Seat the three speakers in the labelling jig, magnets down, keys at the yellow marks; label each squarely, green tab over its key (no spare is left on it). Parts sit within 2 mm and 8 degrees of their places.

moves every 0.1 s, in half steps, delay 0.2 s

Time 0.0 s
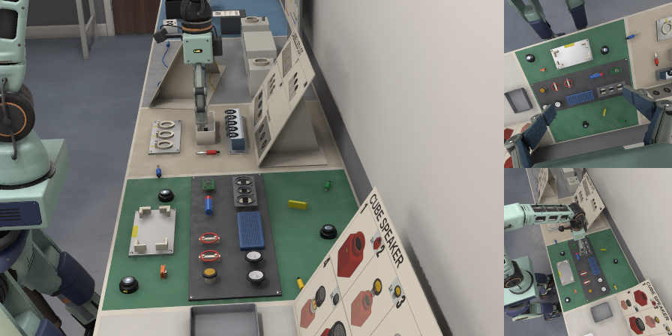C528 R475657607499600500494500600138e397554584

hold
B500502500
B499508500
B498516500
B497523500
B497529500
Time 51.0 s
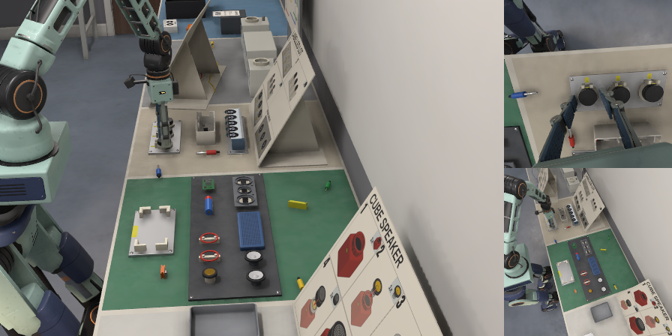C528 R438718705500600500474500597053e413579656

R529452505500506500500
R554450509500510500500
R581458511500516500500
R600474512500518500500
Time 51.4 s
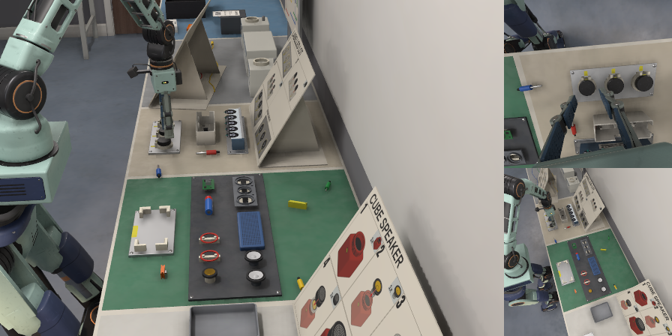C528 R445709706500600500478500598053e413576653

R595494513500516500500
R578510513500514500500
R554516509500510500500
R532516503502506499500
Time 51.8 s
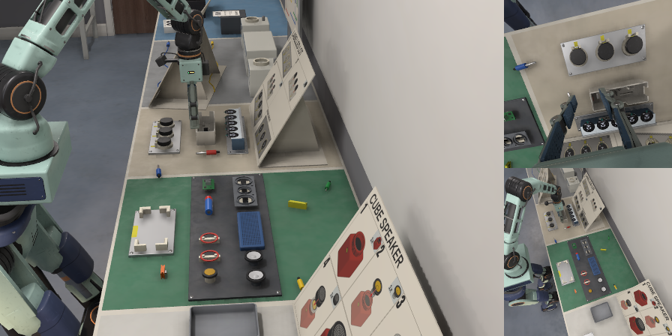C528 R464706709500600500491500600053e421583654

R516510501
hold
hold
hold
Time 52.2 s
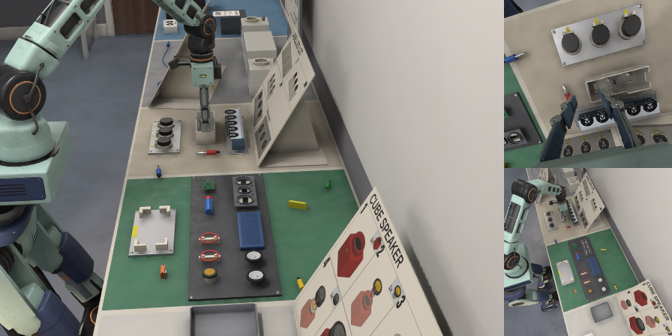C528 R468709709500600500493500600053e424586655

hold
hold
R498510501500500500473
R498520501
R498530501
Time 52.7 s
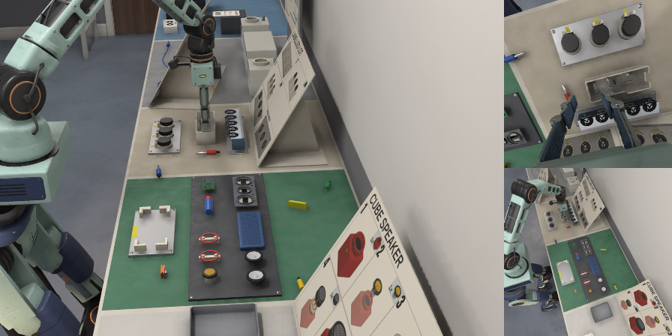C528 R468709710500600501493499600053e424586655

R500534500
R500530500
R501518502
hold
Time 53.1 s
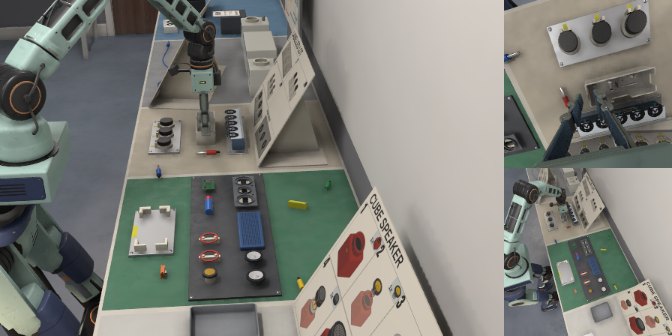C528 R468715710500600500493500600026e425589657

R500502500
hold
hold
R500500500500502500474
hold
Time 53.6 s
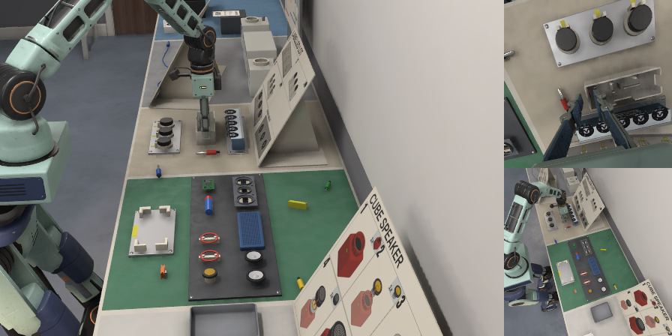C528 R468717710500600501493499600026e426590657

hold
hold
hold
hold
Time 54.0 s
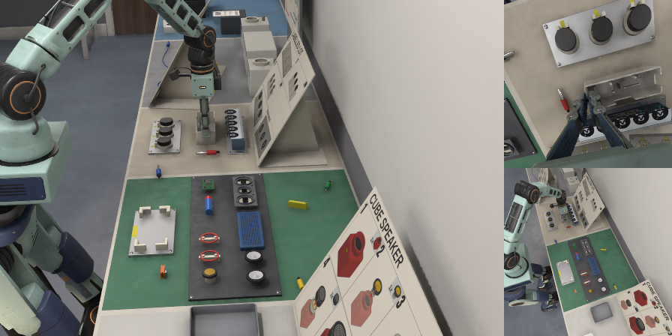C528 R468717710500600501494499600002e426590657

hold
R500498503
R499496506
R497494520
R497496535
R496498551
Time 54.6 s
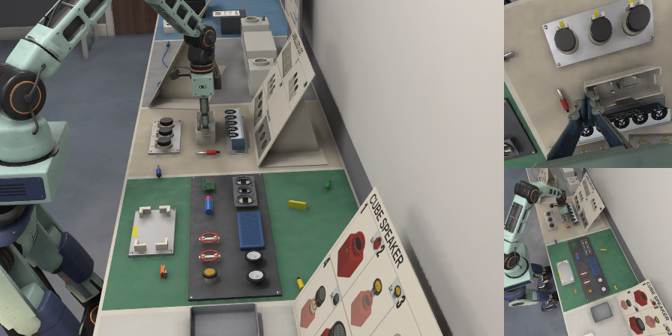C528 R468716711500600500494500600002e425590658

R496498561
R496500564
R495500559
R498502547
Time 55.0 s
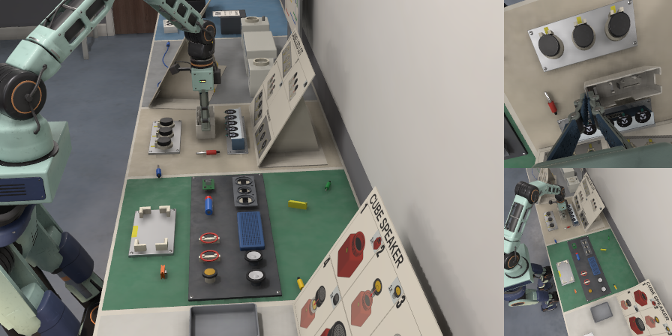C528 R467716722500600500494500600002e424597665

R497504532
R501504517
R499502508
hold
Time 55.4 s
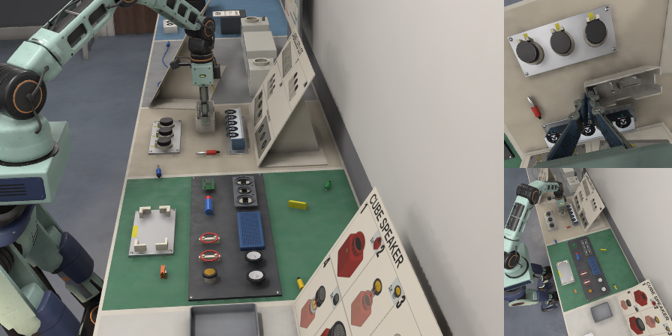C528 R467717731500600500494500600002e424602668

hold
hold
R500500500500500500510
hold
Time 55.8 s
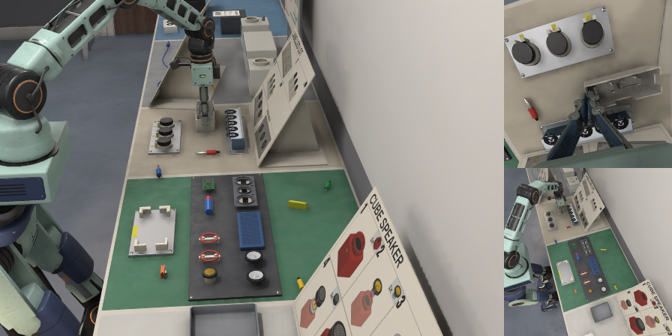C528 R467717732500600500494500600002e424602669

hold
hold
hold
R500498500
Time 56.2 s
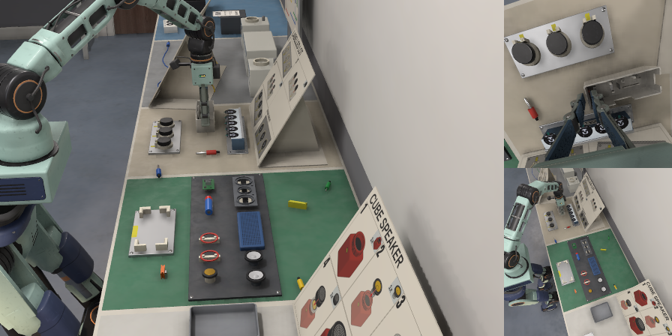C528 R467717732500600500494500600016e424602669

R500494500
R500484500
R502474499500498500500
R500466497500488497500
R500464497500474493500
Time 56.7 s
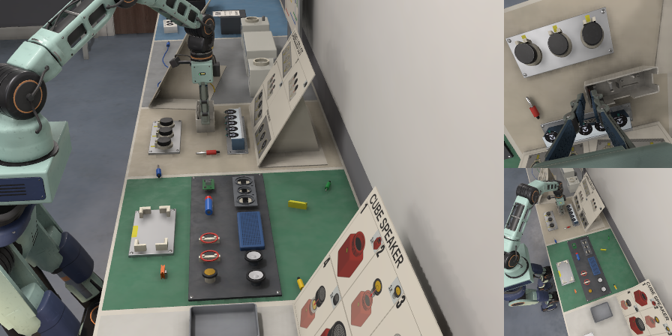C528 R467714732500600500494500600016e423601668

R500472493497454487500
R501484489495436484500
R502492486493426480500
R502494483490422480500e489470483
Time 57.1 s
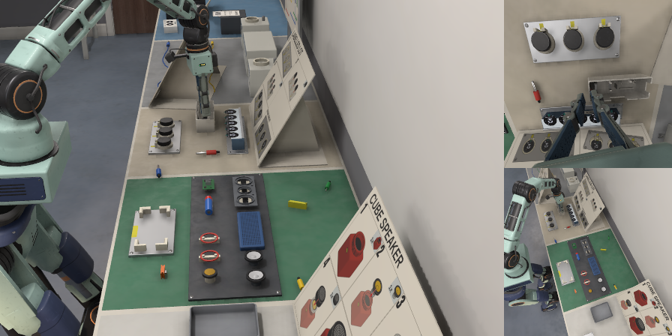C528 R467708730509600501462503592016e420594665

R501496484486420478500e489472486
R504498482483420478500e484476489
R501500484480422477500
R502500483477422477500
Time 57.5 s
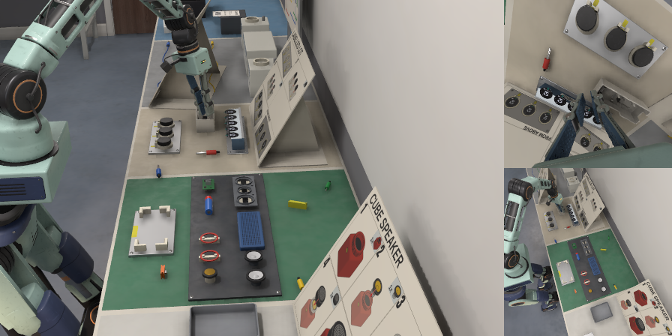C528 R467707727524597501418520554016e418588662

R502500483475424477500
R504500482473426478500
R499500483467426477500
R501500482465428477500
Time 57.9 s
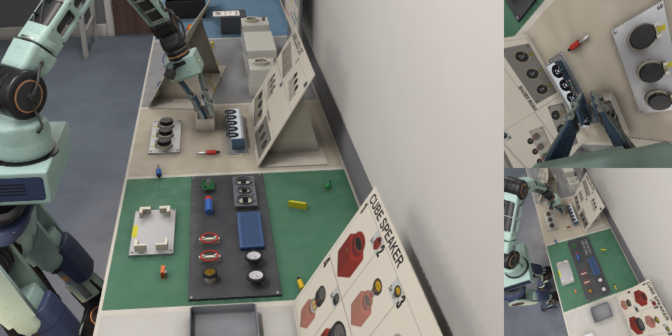C528 R468707723539592503408539495016e413584662

R501502482462428476500
R501502482462432476500
R501502482456432476500
R502502483453436475500
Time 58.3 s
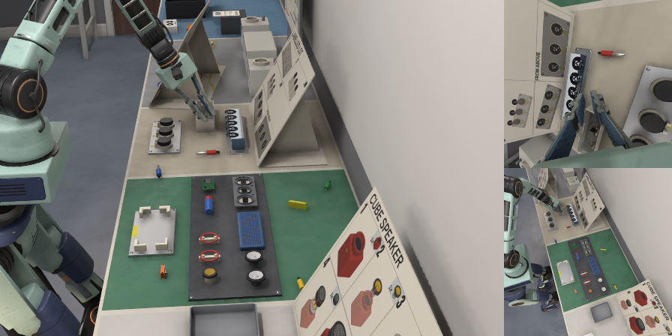C528 R468707719553585503434543438016e407582663

R502504483451436475500
R501504482449436476500
R499504483446440476500
R501504482445442474500
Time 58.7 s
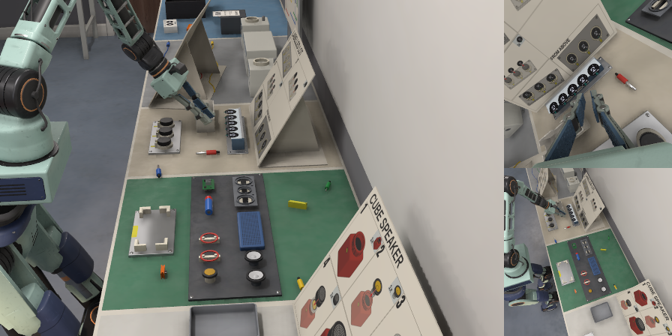C528 R468708715566575504481522404016e401583667

R501506482442444474500
R501504482441448475500
R501506482438450475500
R499506483436452476500
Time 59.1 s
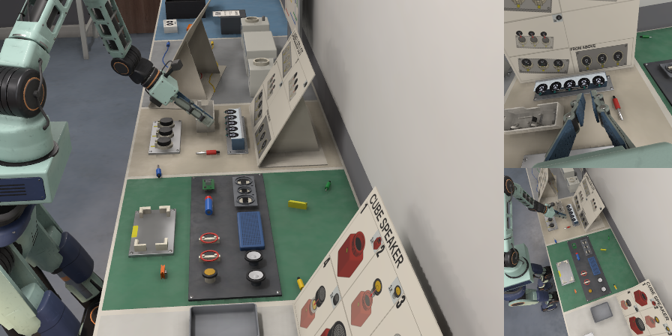C528 R469709711577564504523479405016e396586672

R499506483435456474500
R502508483432458474500
R502510483431460475500
R501510484431462475500
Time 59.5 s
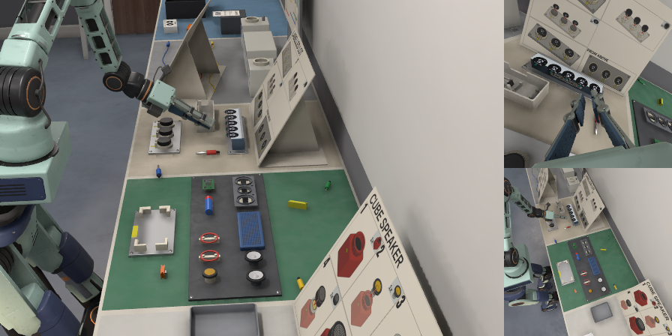C528 R469710707586550505543432440016e390593678

R502512486436468476500
R507516490441474479500
R518516494458482484500
R525516496477490490500
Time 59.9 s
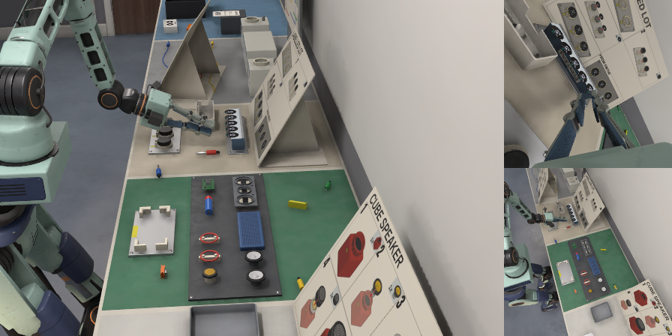C528 R470713704593537506538408490016e385602685

R524514499
R517508502497500500500
R508504501
hold
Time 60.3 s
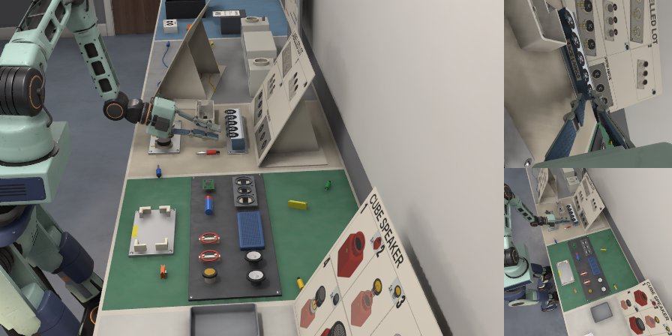C528 R474715704594534506534406502016e386608687

hold
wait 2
R504500499
R510502500
R514502499
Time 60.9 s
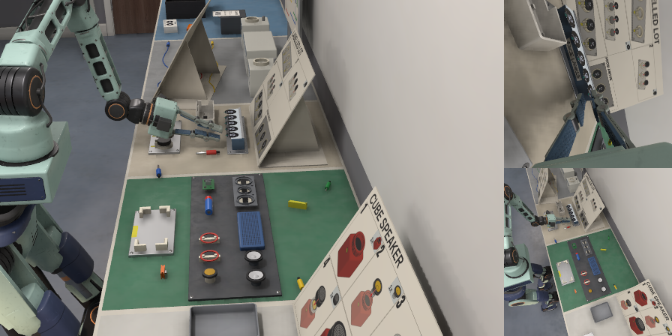C528 R475716704594534506534406502016e387608687

R517502499
R516502501
R513502500
hold
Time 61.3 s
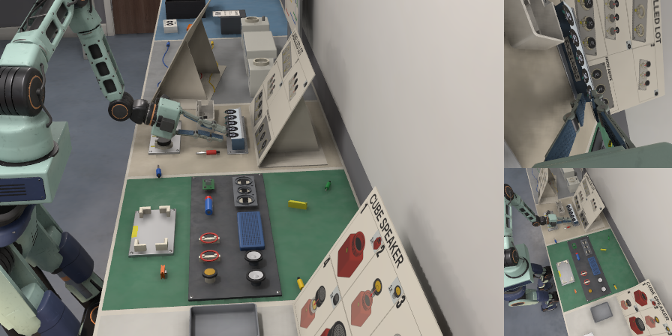C528 R478716704594534506534406502016e388609687

R502500499
hold
hold
R500500500500500500484
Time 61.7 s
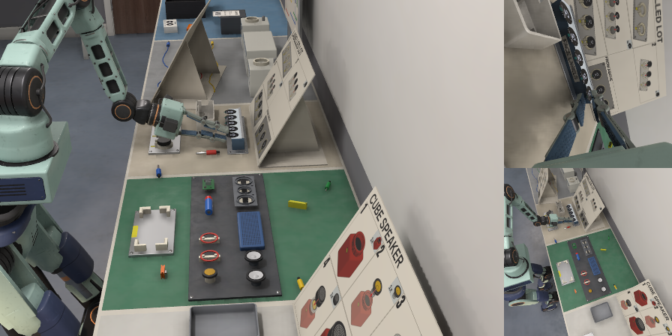C528 R479716704594534506534406502016e389609687

hold
hold
hold
hold
hold
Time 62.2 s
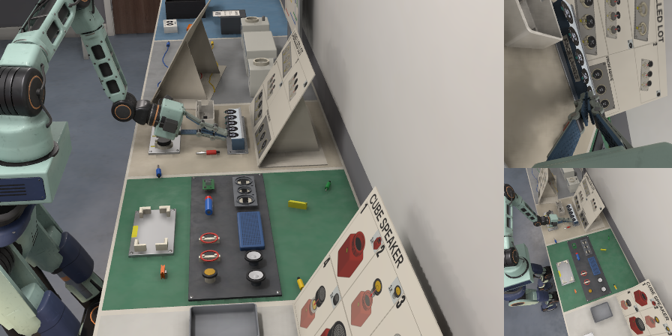C528 R479716704594534506534406502000e389609687

R500500500
R500494500
R497488500
R494482499
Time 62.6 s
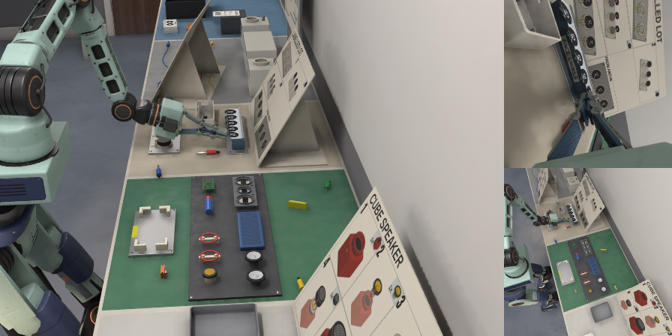C528 R479716704594534506534406502000e389609687

R480480500500500497500
R458484502501500494500
R433490501501500492500
R416496502500502490500
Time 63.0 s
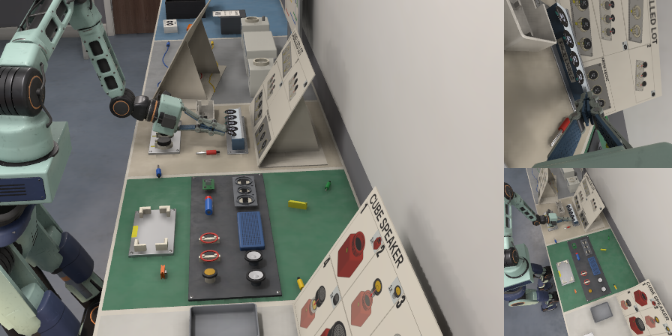C528 R476712704594533506533406502000e385605686

R406500499500502487500
R403500501500502487500
R402502500501502489500
R404500500501502489500e431524505
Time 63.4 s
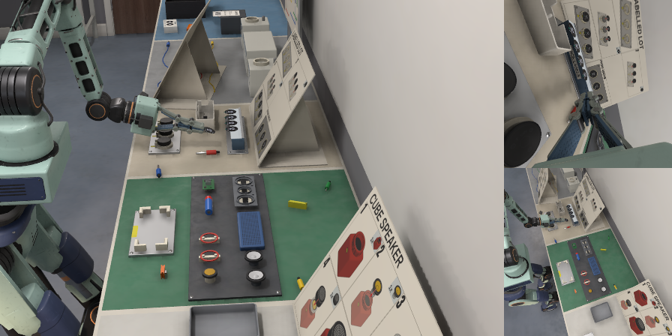C528 R458711704596526506526403502000e373608688

R407500500500500487500e432526504
R412504500499500488500
R430510498501502492500
R453516501501502494500
